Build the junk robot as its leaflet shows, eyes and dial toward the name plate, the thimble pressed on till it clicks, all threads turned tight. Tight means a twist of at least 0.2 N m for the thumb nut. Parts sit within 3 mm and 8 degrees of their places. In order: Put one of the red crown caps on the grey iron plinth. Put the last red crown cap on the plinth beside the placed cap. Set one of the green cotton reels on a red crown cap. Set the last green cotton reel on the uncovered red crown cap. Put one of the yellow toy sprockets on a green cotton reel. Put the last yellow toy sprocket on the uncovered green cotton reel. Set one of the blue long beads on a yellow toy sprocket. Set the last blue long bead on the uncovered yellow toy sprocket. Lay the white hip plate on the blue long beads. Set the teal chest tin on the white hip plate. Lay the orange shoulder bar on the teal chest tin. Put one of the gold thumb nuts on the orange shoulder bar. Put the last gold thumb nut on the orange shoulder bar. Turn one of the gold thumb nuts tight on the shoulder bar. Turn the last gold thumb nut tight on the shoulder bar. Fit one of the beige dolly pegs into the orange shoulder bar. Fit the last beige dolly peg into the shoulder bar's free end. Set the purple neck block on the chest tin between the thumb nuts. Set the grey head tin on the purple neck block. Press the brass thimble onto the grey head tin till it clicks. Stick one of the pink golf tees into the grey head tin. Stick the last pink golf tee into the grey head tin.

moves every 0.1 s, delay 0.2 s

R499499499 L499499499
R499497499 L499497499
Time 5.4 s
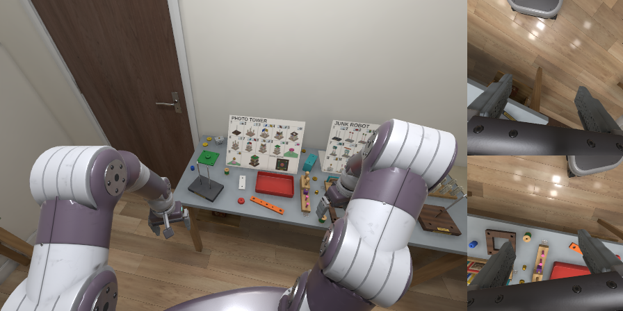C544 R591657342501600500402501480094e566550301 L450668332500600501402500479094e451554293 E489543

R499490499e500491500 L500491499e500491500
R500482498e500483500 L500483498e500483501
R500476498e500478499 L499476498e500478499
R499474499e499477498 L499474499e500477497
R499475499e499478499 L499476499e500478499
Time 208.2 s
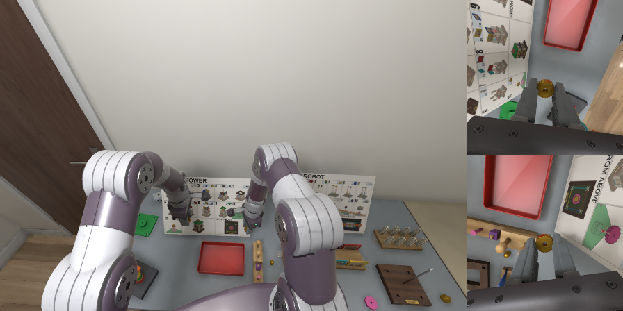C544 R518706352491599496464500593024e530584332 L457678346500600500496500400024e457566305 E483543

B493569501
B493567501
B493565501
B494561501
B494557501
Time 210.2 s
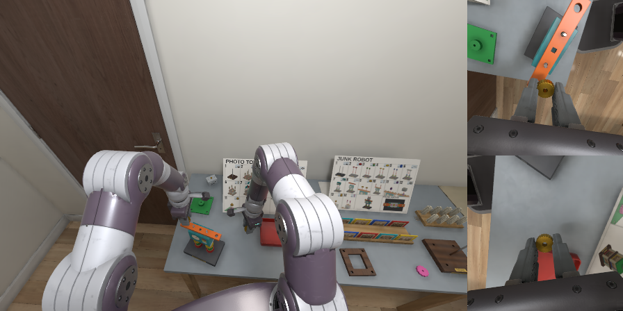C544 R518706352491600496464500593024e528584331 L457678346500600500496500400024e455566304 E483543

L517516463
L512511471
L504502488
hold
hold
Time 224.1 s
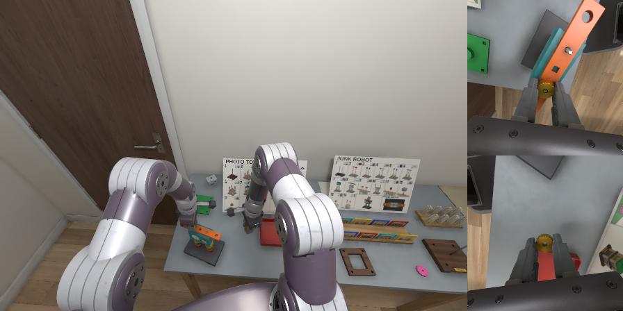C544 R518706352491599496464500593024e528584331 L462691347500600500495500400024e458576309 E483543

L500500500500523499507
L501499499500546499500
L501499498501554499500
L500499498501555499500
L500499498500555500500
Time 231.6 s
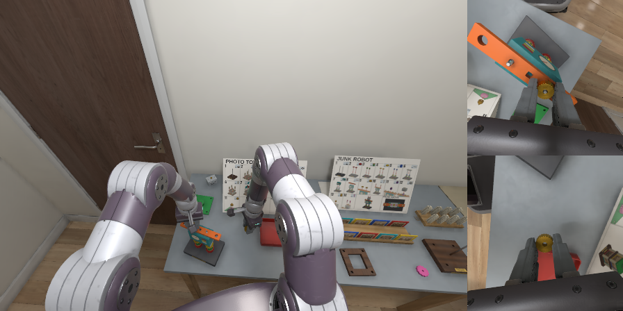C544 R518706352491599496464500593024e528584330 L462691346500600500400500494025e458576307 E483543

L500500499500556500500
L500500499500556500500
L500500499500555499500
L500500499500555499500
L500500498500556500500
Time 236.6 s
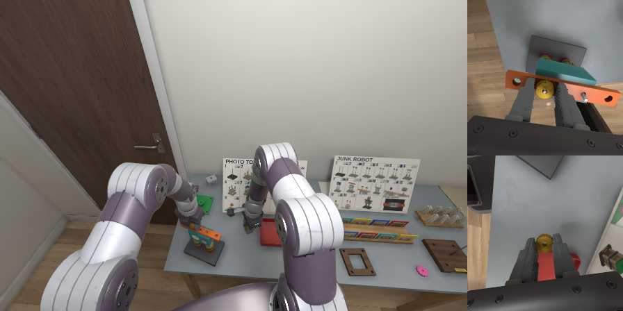C544 R518706352491599496464500593024e528584331 L462691346500600500595500468032e458577306 E483543

L500499499500523500490
L500499499500547500500
L500499499500555499500
L500499499500556499500
L500499499500556499500
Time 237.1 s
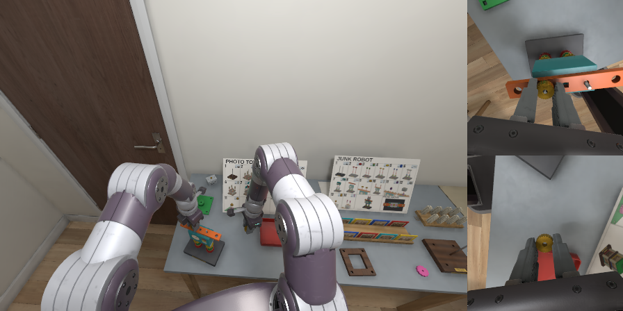C544 R518706352491599496464500593024e528584331 L462691346499600500572500430025e458577307 E483543

L500499499500555499500
L500499499500555499500
L500499499500556500500
L500499499500556500500
L500499499500556499500
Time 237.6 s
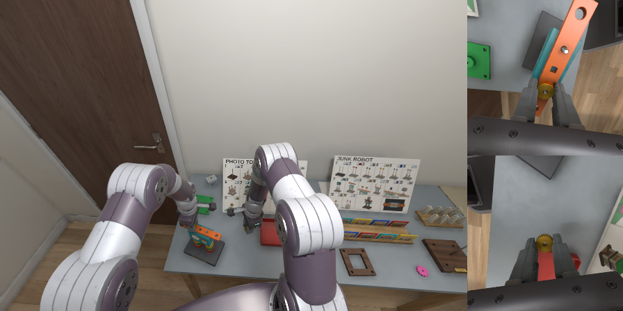C544 R518706352491599496464500593024e528584331 L462691346500600500476500403025e458577306 E483543

L500499499500556499500
L500499499500555500500
L500499499500555500500
L500499499500556500500
L500499499500556499500
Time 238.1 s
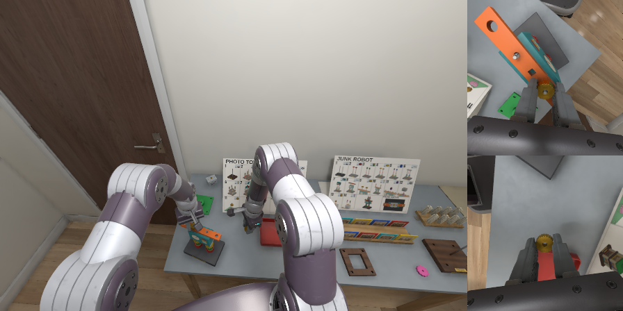C544 R518706352491599496464500593024e528584331 L462691346500600500404500472025e458577306 E483543

L500499499500556499500
L500499499500556500500
L500499499500555500500
L500499499500555499500
L500499499500556499500
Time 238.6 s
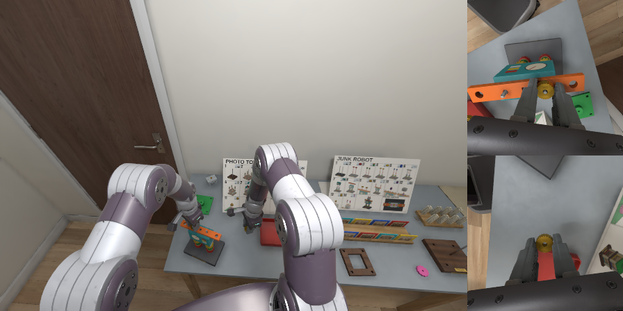C544 R518706352491599496464500593024e528584331 L462691346500600500428500570025e458577306 E483543

L500499499500556500500
L500499499500556500500
L500499499500556499500
L500499499500555499500
L499499499500555499500
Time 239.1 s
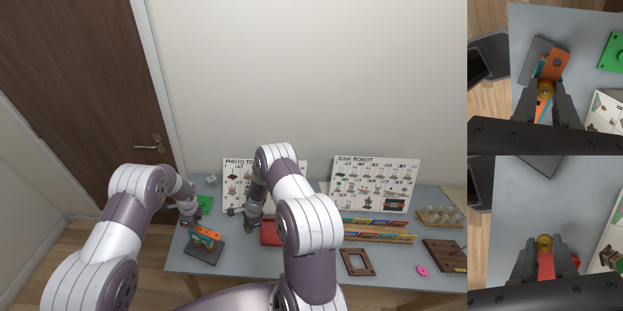C544 R518706352491599496464500593024e528584331 L462691346500600500525501597025e458578307 E483543

L499499499500556499500
L500499499501556499500
L500499499501552500500
L500499499500532500500
L500499499500511500500
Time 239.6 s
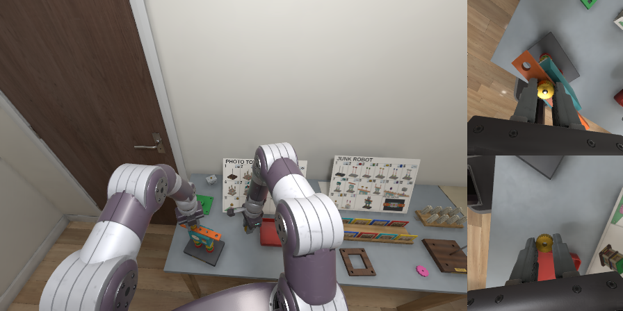C544 R518706352491599496464500593024e528584331 L462691346500600500596500528025e458578306 E483543

hold
hold
L500499499500477500510
L500499499500454500507
L500500499500445500500
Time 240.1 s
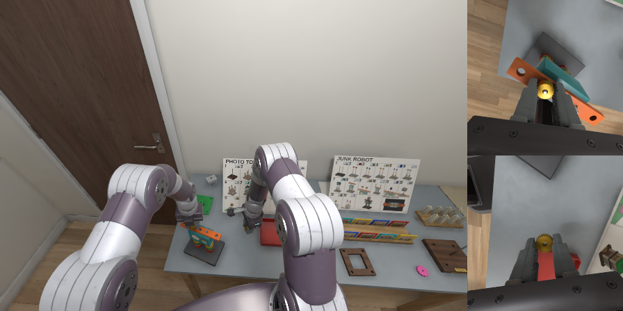C544 R518706352491599496464500593024e528584331 L462691346500600500599500513026e458578306 E483543

L499500498500444500500
L499499498500444501500
L500499499500444501500
L500499499501444501500
L500499499500445501500
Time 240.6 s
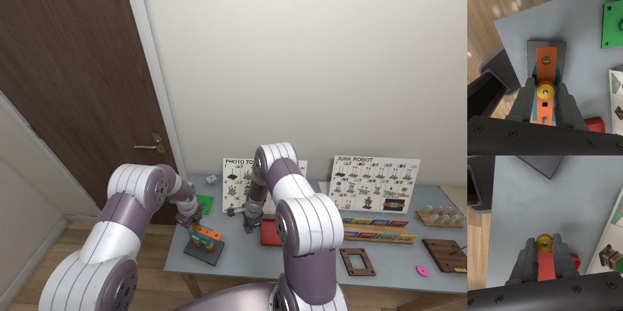C544 R518706352491599496464500593024e528584331 L462691346500600500540500592032e458578306 E483543

L500499499500445500500
L499499499500445500500
L499499498500444500500
L500499499500444501500
L500499499500445501500
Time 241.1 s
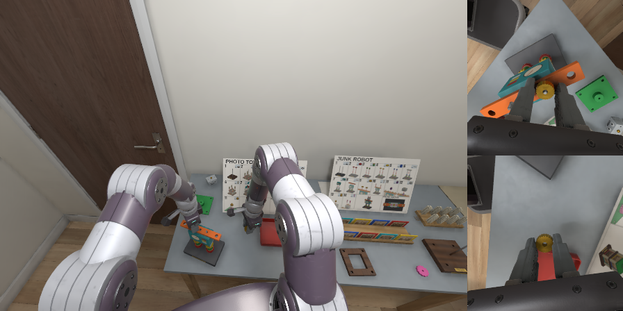C544 R518706352491599496464500593024e528584331 L462691346500600500441500581032e458578306 E483543

L500499499500445500500
L499499499500445500500
L499499499500444501500
L500500498500444501500
L500500498501445500500
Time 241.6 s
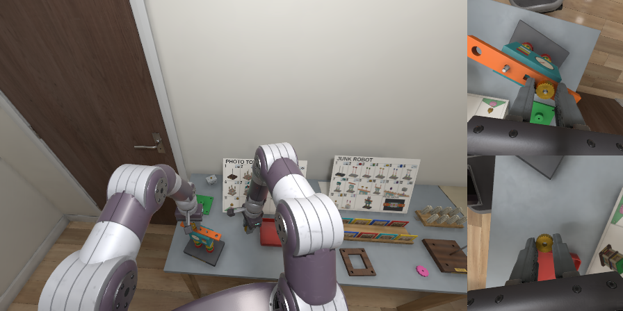C544 R518706352491599496464500593024e528584331 L462691347500600500401500489032e457578306 E483543

L500499499501445500500
L500499499500444500500
L500499499500444500500
L499499499500445501500
L499499498500445501500
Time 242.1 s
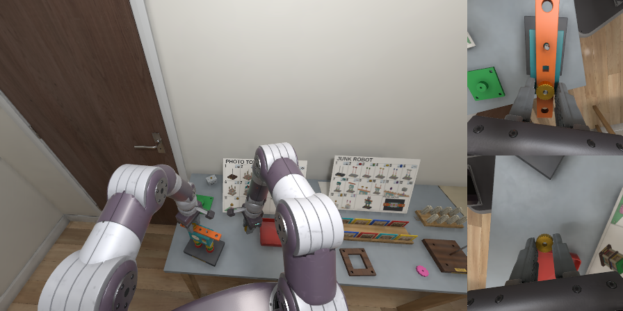C544 R518706352491599496464500593024e528584331 L462691346500600500460500408032e458578306 E483543

L500499498500444500500
L500499499501444500500
L499499499500445501500
L499499499500445501500
L500500499500448501500
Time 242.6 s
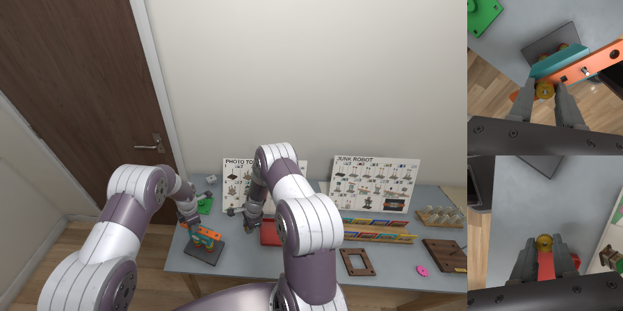C544 R518706352491599496464500593024e528584331 L462691346500600500559500419032e458578306 E483543

L500500498500468500500
L500499498501489500500
hold
L500499499500500500500
hold
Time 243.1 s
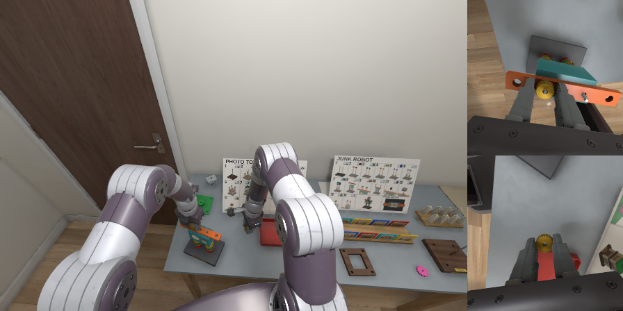C544 R518706352491599496464500593024e528584330 L462691346500600500594500467032e458578306 E483543

hold
L499499499500523500490
L499499499500547500500
L500499499500555499500
L500499499500555499500
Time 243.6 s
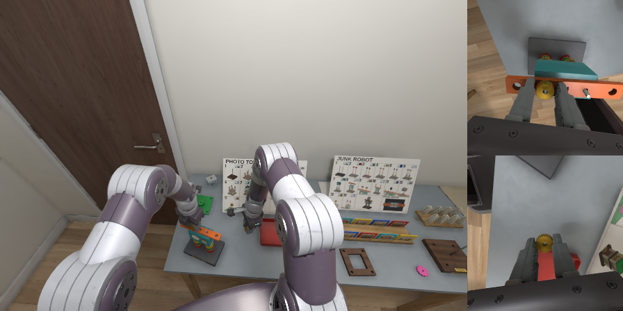C544 R518706352491599496464500593024e528584331 L462691346500600500584500446025e458578306 E483543

L500499499500556499500
L500499499500556500500
L500499499500555500500
L500499499500556499500
L500499499500556499500
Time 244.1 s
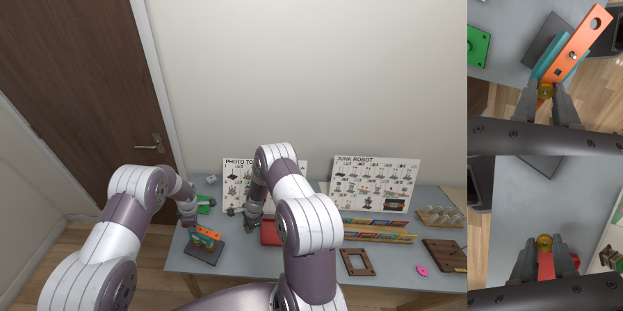C544 R518706352491599496464500593024e528584331 L462691346499600500496500400025e458578306 E483543

L500499499500555499500
L500499499500555500500
L500499499500556500500
L500499499500556500500
L500499499500556499500
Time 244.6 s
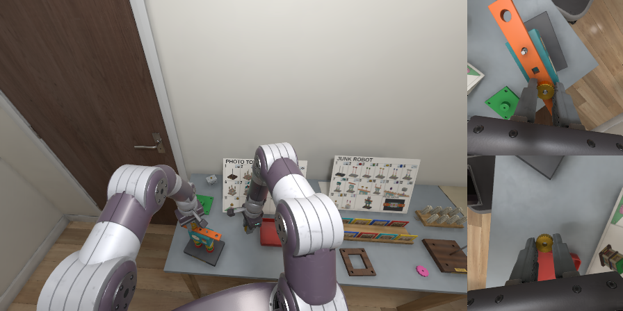C544 R518706352491599496464500593024e528584331 L462691346500600500411500454025e458578306 E483543

L500499499500555499500
L500499499500555500500
L500499499500556500500
L500499499500556499500
L500499499500555499500
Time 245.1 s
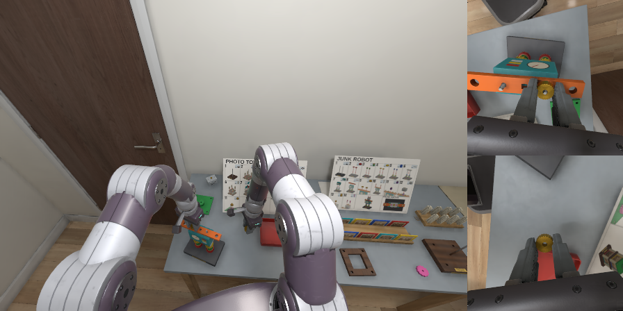C544 R518706352491599496464500593024e528584331 L462691346500600500415500553025e458578306 E483543

L500499499500555500500
L500499499500556500500
L500500499500556499500
L500500499500556499500
L500500499500556499500
